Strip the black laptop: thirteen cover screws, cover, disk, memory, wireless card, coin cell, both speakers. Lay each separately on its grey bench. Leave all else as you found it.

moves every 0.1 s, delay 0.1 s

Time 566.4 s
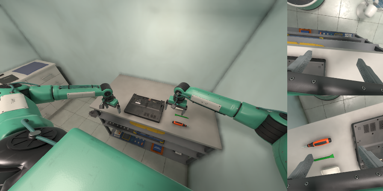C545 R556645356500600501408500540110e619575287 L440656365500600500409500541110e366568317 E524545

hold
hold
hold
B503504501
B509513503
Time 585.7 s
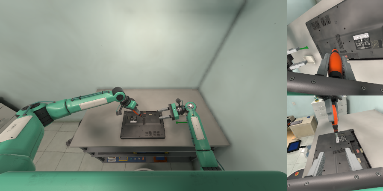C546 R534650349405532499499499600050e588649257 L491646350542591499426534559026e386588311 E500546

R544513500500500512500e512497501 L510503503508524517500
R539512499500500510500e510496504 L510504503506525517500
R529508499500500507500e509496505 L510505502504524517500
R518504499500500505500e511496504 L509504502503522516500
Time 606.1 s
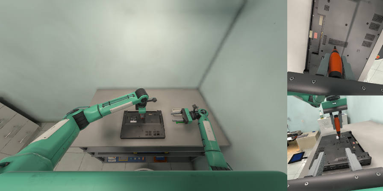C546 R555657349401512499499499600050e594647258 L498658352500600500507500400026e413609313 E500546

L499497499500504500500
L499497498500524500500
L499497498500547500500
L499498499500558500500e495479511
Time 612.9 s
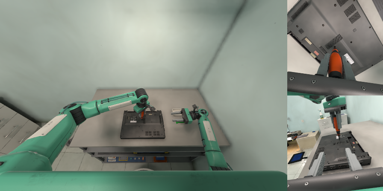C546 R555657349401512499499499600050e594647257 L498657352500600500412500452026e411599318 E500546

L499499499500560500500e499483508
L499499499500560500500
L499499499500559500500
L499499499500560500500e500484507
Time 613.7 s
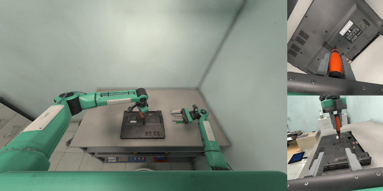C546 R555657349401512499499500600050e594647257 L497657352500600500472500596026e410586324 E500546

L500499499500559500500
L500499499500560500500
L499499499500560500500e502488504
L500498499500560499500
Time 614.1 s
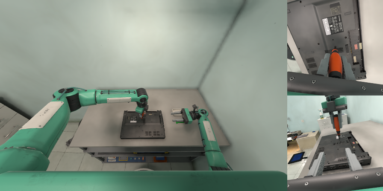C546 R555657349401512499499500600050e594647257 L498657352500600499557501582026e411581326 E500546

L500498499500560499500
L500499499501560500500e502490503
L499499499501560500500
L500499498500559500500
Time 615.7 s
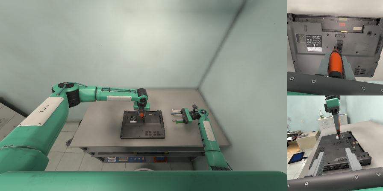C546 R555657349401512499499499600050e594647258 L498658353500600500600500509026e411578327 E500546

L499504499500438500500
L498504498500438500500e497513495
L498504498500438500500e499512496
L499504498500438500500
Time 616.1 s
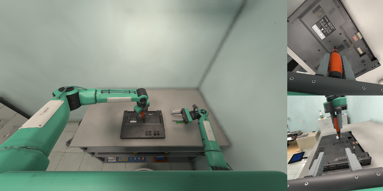C546 R555657349401512499499499600050e594647258 L498658352500600500555500584026e410582325 E500546

L499504498500439500500
L499504499500438500500
L499504499500439499500e499515494
L499504498500438499500e499515494
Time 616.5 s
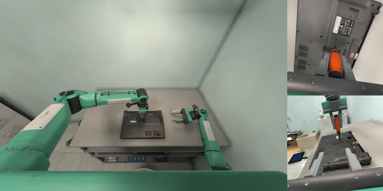C546 R555657349401512499499499600050e594647258 L498658352500600500469500595026e410588323 E500546

L499504498500438499500e500517493
L499504498500438499500e500519492
L499504499500439499500e501518492
L499504499499438499500e502518492
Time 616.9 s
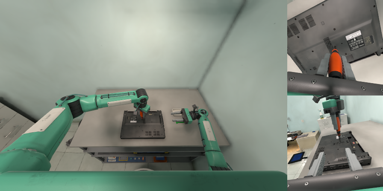C546 R555657349401512499499499600050e594647258 L498658352500600501406500535026e410594321 E500546

L499504499499438499500
L500504498500438500500
L500504498500438500500
L500504499500438499500e504520490
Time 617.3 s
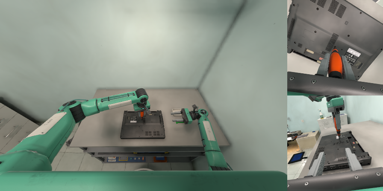C546 R555657349401512499499499600050e594647258 L498658352499600500414500449026e412602317 E500546

L499504499500438499500e504519490
L500504499500438499500e505520489
L500503499501442500500
L499500499501463500500
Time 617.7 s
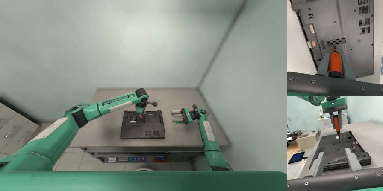C546 R555657349401512499499499600050e594647258 L498658352500600500486500401026e414610313 E500546

L499497499500486499500
hold
hold
hold
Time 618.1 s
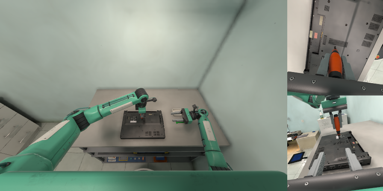C546 R555657349401512499499500600050e594647257 L498657352500600500507500400026e414611312 E500546

L499499499500524500500
L499499499500549500500e495483510
L499498499500560500500
L499499499500560500500
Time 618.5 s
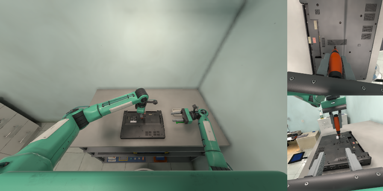C546 R555657349401512499499500600050e594647257 L498657352500600500462500407026e412605315 E500546

L499499499500560500500e496481510
L499499499500560500500
L499498499500560500500
L499499499500560500500e498483508
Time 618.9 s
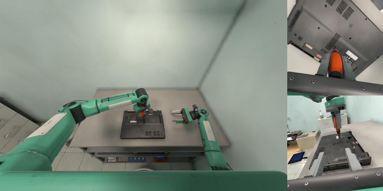C546 R555657349401512499499500600050e594647257 L498657352500600500404500472026e410598319 E500546

L499499499500559500500
L499499499500560500500
L499499499500560500500e500483507
L499499500500560500500
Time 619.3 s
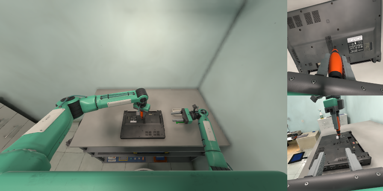C546 R555656349401512499499500600050e594647257 L498657352500600500418500558026e410591322 E500546

L499499500500560500500
L499499499500561500500
L500498499500559500500
L500498499500560500500e504486506
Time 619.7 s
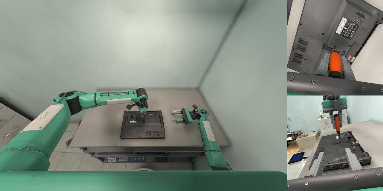C546 R555657349401512499499500600050e594647257 L497657352500600500494500600026e410585324 E500546

L500499499500559500500
L499499499500560500500
L499499499500560500500e503489504
L499499499500560500500
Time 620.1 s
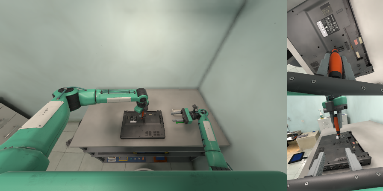C546 R555657349401512499499500600050e594647257 L497657352500600500574500567026e411580326 E500546

L500499499500561500500
L500499499500560500500e504489504
L500498499500560499500
L500498499500560499500
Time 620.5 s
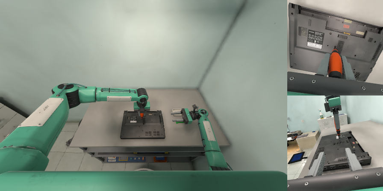C546 R555657349401512499499500600050e594647257 L498657352500600500599500484026e412575327 E500546

L499499498500560500500e502492502
L500500498500556500500
L500502499500535500500
L499506499500509500500
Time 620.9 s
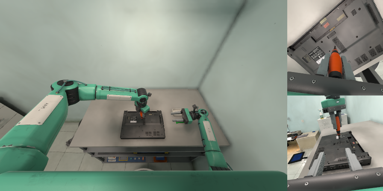C546 R555657349401512499499499600050e594647257 L498658352500600500555500417026e413573328 E500546

L499504499500477499500
L498504499500453499500e498508498
L498504499500442500500
L499504499500439500500
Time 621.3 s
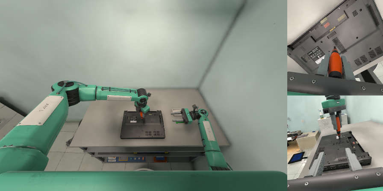C546 R555657349401512499499499600050e594647258 L498658352501600500584499445026e412575328 E500546

L499504499500438500500
L498504499500438500500e500512497
L498504499500438500500e499511497
L498504499500438500500e499513496
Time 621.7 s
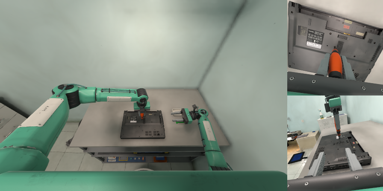C546 R555657349401512499499499600050e594647258 L498658353500600500595500531026e411579327 E500546

L499504499500438500500e499515495
L499504499500438500500e499515495
L499504498500438500500e499515495
L499504498500439499500e500516495
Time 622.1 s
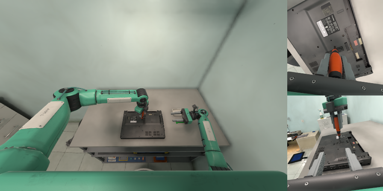C546 R555657349401512499499499600050e594647258 L498658353500600500535500594026e411584325 E500546

L499504498500438499500e499517494
L499504498500439499500e499518493
L499504498500438499500e500518493
L499504499500438499500e500517493
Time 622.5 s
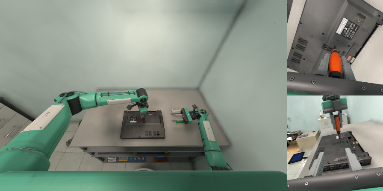C546 R555657349401512499499499600050e594647258 L498658352500600500450499586026e410590323 E500546

L499504499500437499500e502518493
L499504499500438499500e501519492
L499504499500438499500e501519491
L500504499500439499500e502519491
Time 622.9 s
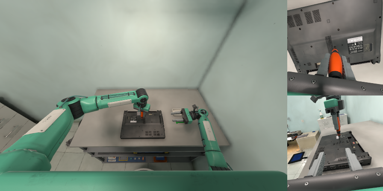C546 R555657349401512499499499600050e594647258 L498657352500600500401500514026e410597320 E500546

L500504499500438499500
L500504499501438500500
L500504499501438500500
L499504499500439499500e504520489
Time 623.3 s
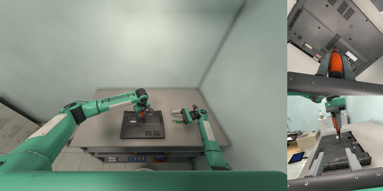C546 R555657349401512499499499600050e594647258 L498658352499600500428499431026e413605316 E500546

L499504499500438499500e504519489
L499503499500442499500e506519489
L499500499501463500500
L499498499500485500500
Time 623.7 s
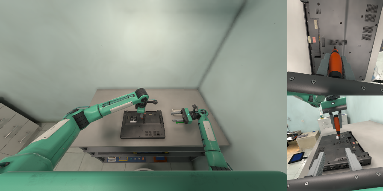C546 R555657349401512499499499600050e594647258 L498657352500600500502500400026e414611312 E500546

L499497499500496500500
hold
hold
hold
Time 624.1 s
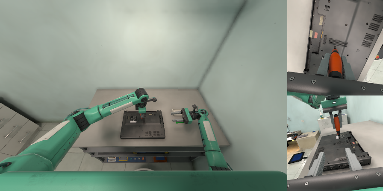C546 R555657349401512499499500600050e594647257 L498657352500600500508500400026e414611312 E500546

L499499499500525500500
L499499499500550500500
L499498500500559500500e494479512
L499499499500560500500
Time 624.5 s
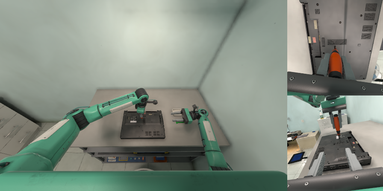C546 R555657349401512499499500600050e594647257 L498657352500600500461500408026e412606315 E500546

L499499499500560499500
L499499498500560499500e497482509
L499498499500560500500
L499499500500559500500
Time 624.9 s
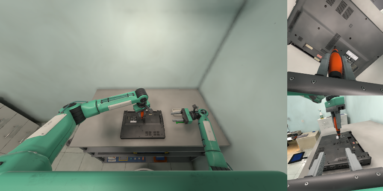C546 R555657349401512499499499600050e594647257 L498657352500600500404501472026e410598319 E500546

L499499499500560500500e500484508
L499499499500560500500
L499499499500560500500
L499499499500560500500e501484507
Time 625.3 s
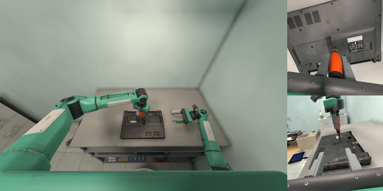C546 R555657349401512499499500600050e594647257 L498657352500600500418501558026e410592321 E500546

L499499500500560500500
L499499500500560500500
L500499499500560500500
L500498499501560500500e501486505
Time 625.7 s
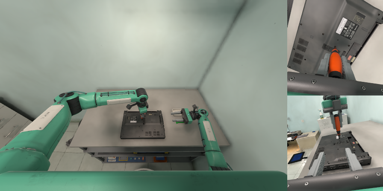C546 R555657349401512499499500600050e594647257 L497657352500600499494501600026e410586324 E500546

L500499499501560500500
L499499499500560500500
L499499499500560500500e502489504
L500498500500560500500
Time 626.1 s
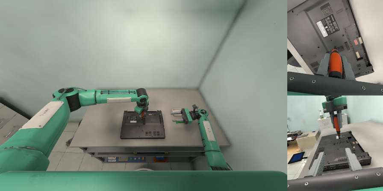C546 R555657349401512499499500600050e594647257 L497657352500600500574500567026e410581326 E500546

L500499499500560500500
L500499499500560500500e504489504
L500499498500560499500
L500498498500560499500
